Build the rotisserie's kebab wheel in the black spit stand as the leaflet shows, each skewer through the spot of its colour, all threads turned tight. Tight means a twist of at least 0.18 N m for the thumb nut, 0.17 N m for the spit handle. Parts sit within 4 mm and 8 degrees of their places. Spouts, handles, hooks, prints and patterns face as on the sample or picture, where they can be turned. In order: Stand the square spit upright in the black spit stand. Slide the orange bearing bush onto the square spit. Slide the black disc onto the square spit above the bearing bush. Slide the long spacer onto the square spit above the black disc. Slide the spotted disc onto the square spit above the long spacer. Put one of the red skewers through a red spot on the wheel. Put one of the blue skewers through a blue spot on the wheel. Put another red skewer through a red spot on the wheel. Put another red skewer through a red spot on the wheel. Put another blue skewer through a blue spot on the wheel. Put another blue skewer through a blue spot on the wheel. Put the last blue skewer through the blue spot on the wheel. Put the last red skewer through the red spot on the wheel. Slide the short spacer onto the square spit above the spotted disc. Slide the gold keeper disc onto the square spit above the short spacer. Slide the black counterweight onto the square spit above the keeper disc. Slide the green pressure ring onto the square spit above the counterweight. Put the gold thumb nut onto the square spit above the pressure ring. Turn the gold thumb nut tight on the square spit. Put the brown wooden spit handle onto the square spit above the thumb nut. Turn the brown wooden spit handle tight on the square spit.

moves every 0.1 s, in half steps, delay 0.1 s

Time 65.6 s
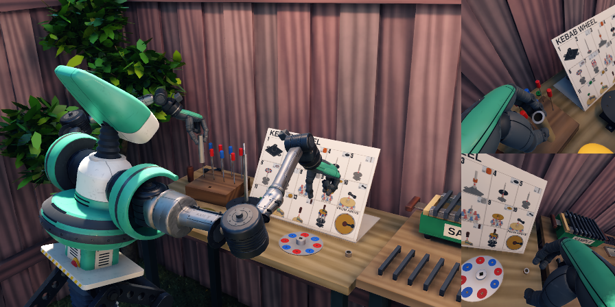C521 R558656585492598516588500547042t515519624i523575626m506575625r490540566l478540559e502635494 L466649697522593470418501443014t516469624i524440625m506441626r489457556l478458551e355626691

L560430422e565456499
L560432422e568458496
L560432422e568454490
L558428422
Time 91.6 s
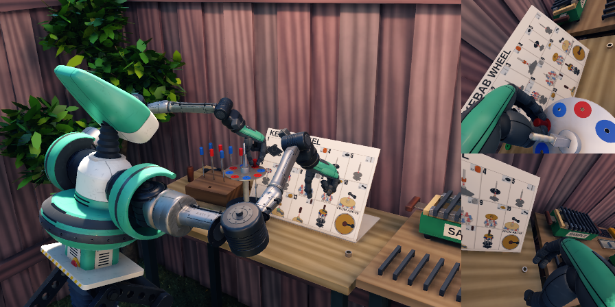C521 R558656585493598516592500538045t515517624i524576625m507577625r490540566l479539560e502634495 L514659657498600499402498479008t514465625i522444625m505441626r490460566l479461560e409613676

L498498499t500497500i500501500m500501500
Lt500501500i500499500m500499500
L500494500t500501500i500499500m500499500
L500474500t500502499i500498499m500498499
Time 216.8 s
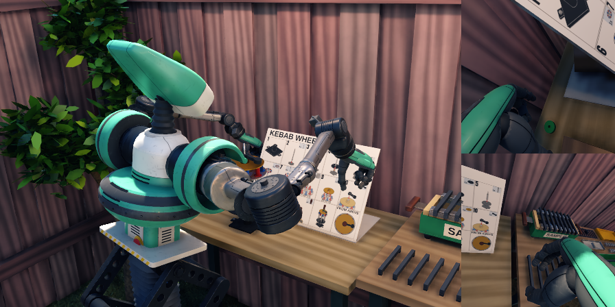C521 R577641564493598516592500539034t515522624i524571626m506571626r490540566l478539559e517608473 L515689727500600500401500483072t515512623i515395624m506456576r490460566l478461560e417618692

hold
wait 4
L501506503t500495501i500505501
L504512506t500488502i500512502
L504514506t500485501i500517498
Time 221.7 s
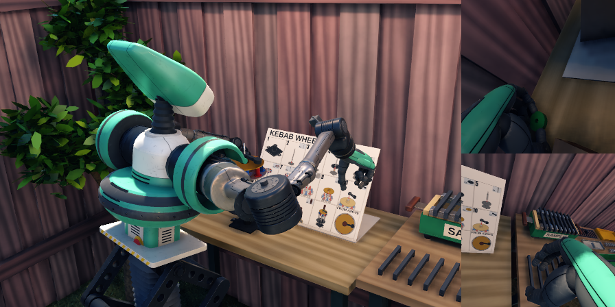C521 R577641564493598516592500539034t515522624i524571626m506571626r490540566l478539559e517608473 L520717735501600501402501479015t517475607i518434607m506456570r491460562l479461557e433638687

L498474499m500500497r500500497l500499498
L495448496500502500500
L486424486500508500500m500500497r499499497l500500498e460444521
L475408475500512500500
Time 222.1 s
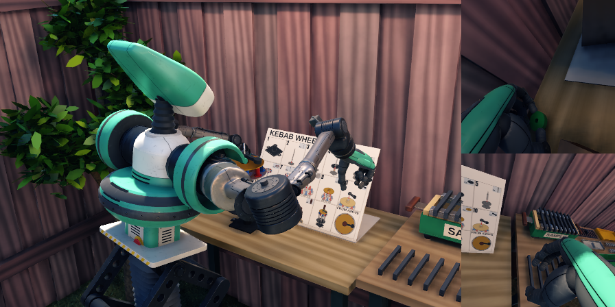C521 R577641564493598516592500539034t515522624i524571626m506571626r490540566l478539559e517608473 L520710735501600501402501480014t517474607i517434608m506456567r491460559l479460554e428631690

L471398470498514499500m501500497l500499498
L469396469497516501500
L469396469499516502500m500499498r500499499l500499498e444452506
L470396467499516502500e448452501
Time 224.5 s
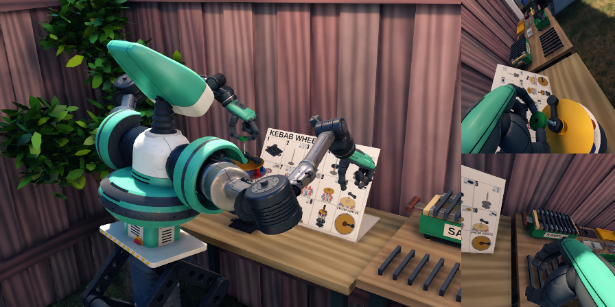C521 R577641564493598516592500539034t515522624i524571626m506571626r490540566l478539559e517608473 L505637648500600500410500543015t517474607i517434608m506455563r490457556l478458551e405597689

L500500500
hold
hold
L500504500502500501500
L500508500504500501500
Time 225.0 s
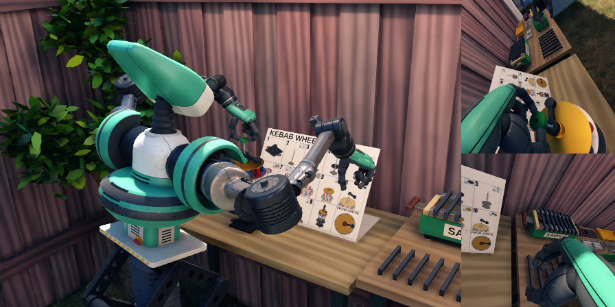C521 R577641564493598516592500539034t515522624i524571626m506571626r490540566l478539559e517608473 L505638648500600500410500543015t517474607i517434608m506455563r490457556l478458551e405597689

L500512500
L500512500
L500510500
hold
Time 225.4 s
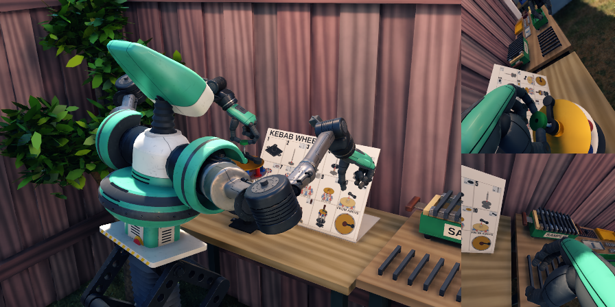C521 R577641564493598516592500539034t515522624i524571626m506571626r490540566l478539559e517608473 L505640648500600501410499543015t517474607i517434608m506455563r490457556l478458551e406597689

hold
hold
L500522500
L500544500
L498546499
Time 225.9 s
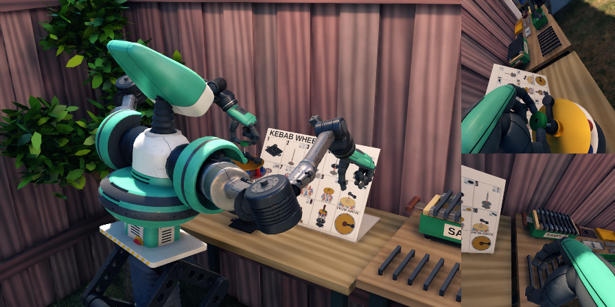C521 R577641564493598516592500539034t515522624i524571626m506571626r490540566l478539559e517608473 L505643648500600501410499543015t517474607i517434608m506455563r490457556l478458551e406599689

L500532500
L500516500
hold
hold
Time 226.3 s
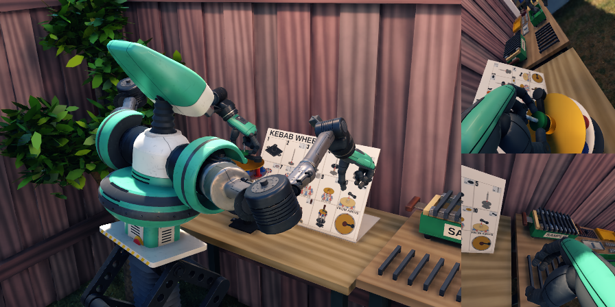C521 R577641564493598516592500539034t515522624i524571626m506571626r490540566l478539559e517608473 L505649648500600501410499543015t517474607i517434608m506455563r490457556l478458551e406601690

hold
hold
L499502502
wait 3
L500500500t500498499i500504499
Lt500500501i500501500
Lt500501500i500499500
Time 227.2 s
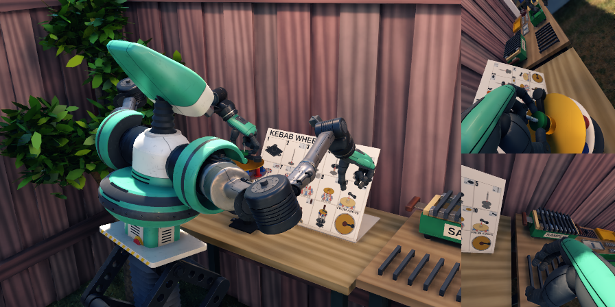C521 R577641564493598516592500539034t515522624i524571626m506571626r490540566l478539559e517608473 L505649648500600501410499543015t517474607i517433608m506455563r490457556l478458551e406601690

L500496500t500502500i500498500
L498474499t500503500i500498500e498484495
L499454504t500503500i500497500
L495456528500498500500t498508500i499492499m500501504r500502504l500501503
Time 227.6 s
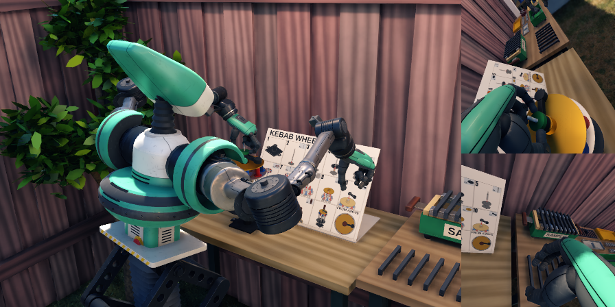C521 R577641564493598516592500539034t515522624i524571626m506571626r490540566l478539559e517608473 L505646648500600501410499543019t517477607i517431608m506455563r490457556l478458551e405599689

L491476557500494500500i499492500m500502507
L486504587500490500500t499505500i499494500m500501508r500502507l501502506
L484524601500488500500m500500506
L487530589500490500500t501500500m500499504l500500503
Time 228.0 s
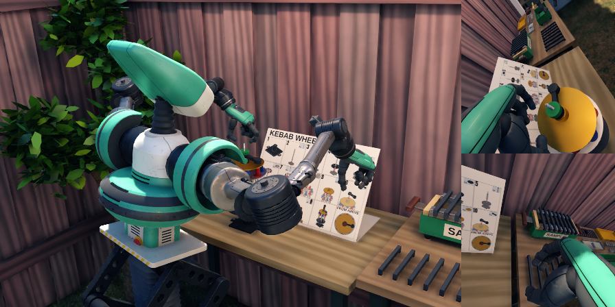C521 R577641564493598516592500539034t515522624i524571626m506571626r490540566l478539559e517608473 L503643661500600501408499538029t515484607i516423608m506457570r490459562l479460556e399603689

L491522563500492500500m500500503r500500502l500500502e481512499
L497510531m500500502r500500502l500500502
Lr500500502
L500500500
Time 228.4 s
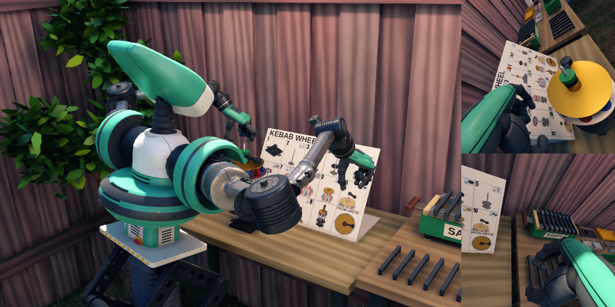C521 R577641564493598516592500539034t515522624i524571626m506571626r490540566l478539559e517608473 L501646673500600501406500534029t516484607i516422608m506457574r490460565l478461559e396604689

Lr500500501
hold
Lt501502503i500497505m500500504
Lt503509512i501488514m499495523
Lt501518516i504479516m499472544
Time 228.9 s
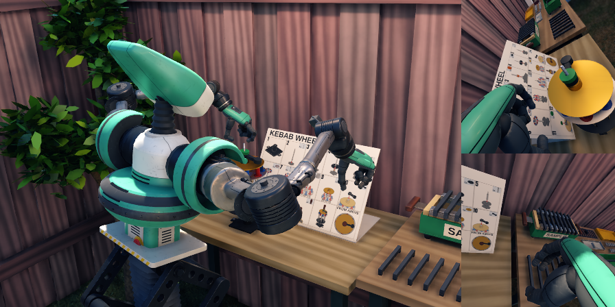C521 R577641564493598516592500539034t515522624i524571626m506571626r490540566l478539559e517608473 L501647673500600501406500534032t517485609i516420611m506457577r490460566l478461559e396605689

Lt498524512i506479510m500448543
Lt497519504i505489503m501445525
Lt499509500i504495500m502463507
Lt499504499i503497499m501483500
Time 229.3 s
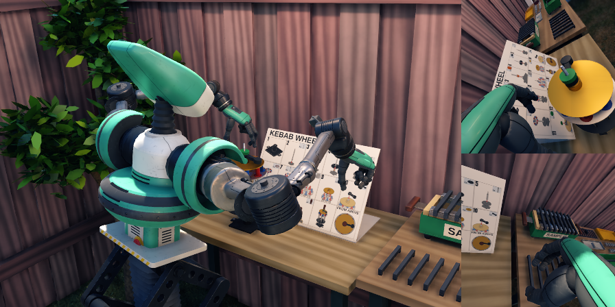C521 R577641564493598516592500539034t515522624i524571626m506571626r490540566l478539559e517608473 L501647673500600501406500534095t516510624i522397625m506403625r490460566l478461559e396605689

hold
hold
L496510526500498500500t500497501i500506501m500503500
L491522557500494500500t500492501i500512501m500509500
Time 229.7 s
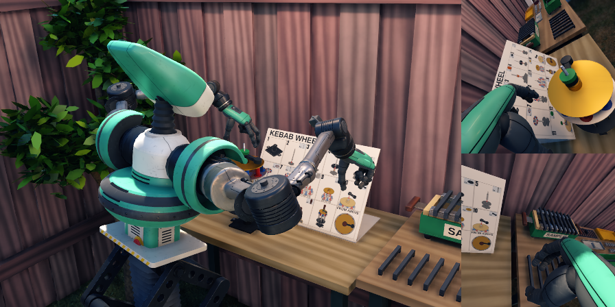C521 R577641564493598516592500539034t515522624i524571626m506571626r490540566l478539559e517608473 L501647673500600501406500534096t515512623i524394624m506394625r490460566l478461559e396605689

L486536585500492500500t500489501i500515501m500513500
L484544601500490500500t500489500i500513500m500513500
L484550608500490500500t500488500i500513500m500513500
L486556604500490500500t500487500i500512500m500512500e499514504
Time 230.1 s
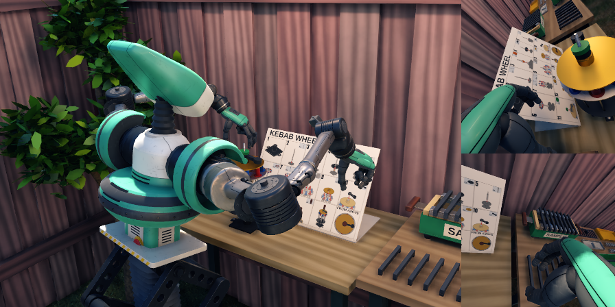C521 R577641564493598516592500539034t515522624i524571626m506571626r490540566l478539559e517608473 L499654691500600501404500528075t515500624i524412625m506408625r490460566l478461559e394610690

L487562600500490500500t500486500i500505500m500512500
L486566597500488500500t500495500i500504500m500505500
L485572593500488500500t500496500m500504500
L487576589503490499500t500500501i500501500m500501500
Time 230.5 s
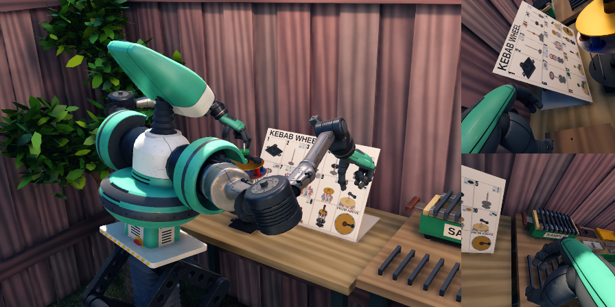C521 R577641564493598516592500539034t515522624i524571626m506571626r490540566l478539559e517608473 L496668712500600500402500520052t515487624i524421625m506420625r490460566l478461559e396614691

L489580584503490499500t500495500i500502500m500503500r500500499
L488584581502490501500t500501500i500501500m500500501r500501500
L489588577500490500500t500496499i500503500m500502500r500500499e541530505
L489590577501490498500t500499500i499500500m500501500r500500501
